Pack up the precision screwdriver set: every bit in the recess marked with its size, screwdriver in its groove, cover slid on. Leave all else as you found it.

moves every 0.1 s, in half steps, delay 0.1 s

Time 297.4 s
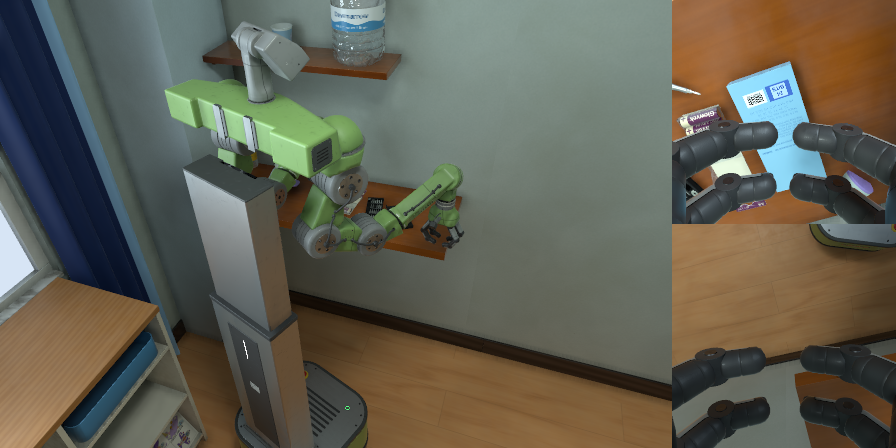C538 R573765560500600499415501553020t518482630i518518630m482518631r482483631e511723521 L471765659502600506428497569008t518512630i518488631m482488630r482512630e433735596

R446512556503476501500 L438482497492516505500e480456487
R444514553501476502500 L452486495492512503500e484462489
R440514548501476502500 L468490495497508502500e489474490
R436512541501476502500 L481494493
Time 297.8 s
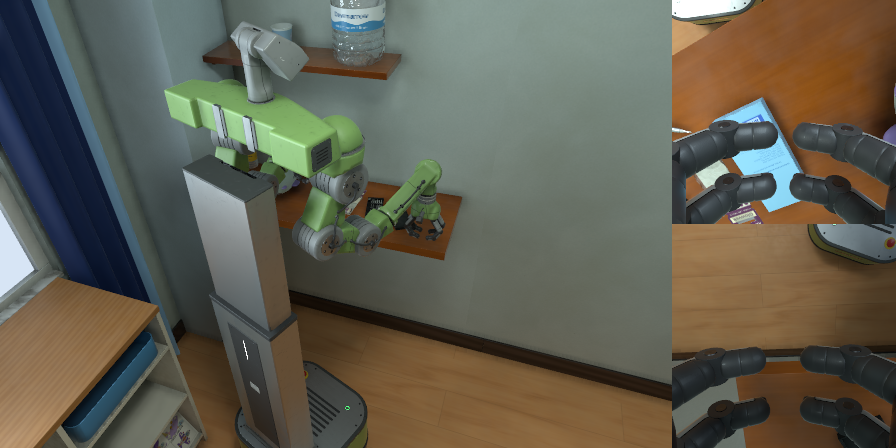C538 R561768573500600499407501536020t518482630i518518630m482518631r482483631e507725522 L459762658501600500436500577008t518512630i518488631m482488630r482512630e427725592

R431510526503474501500 L490498495
R425512513503474501500
R425514520501474502500
R427516538498472501500
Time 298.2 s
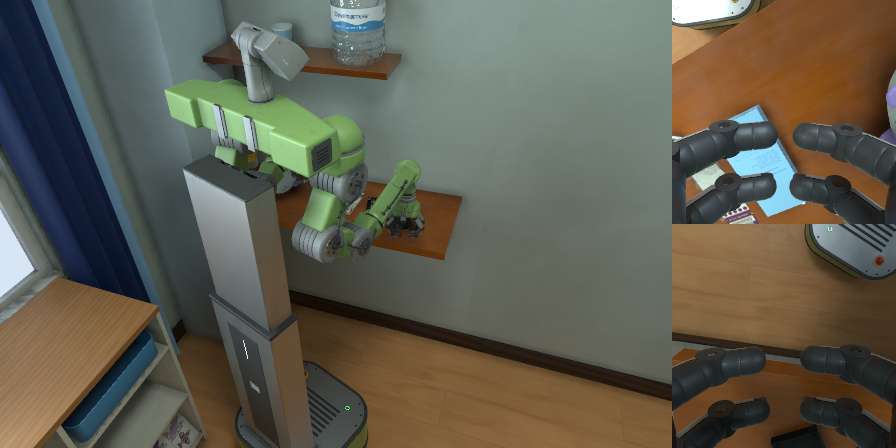C538 R546771579501600500401501517020t518482630i518518630m482518631r482483631e501727520 L457762658500600501437500577008t518512630i518488631m482488630r482512630e426724591

R426518562500468500500
R423520580501464502500
R422522589501462502500
R419522593501462502500
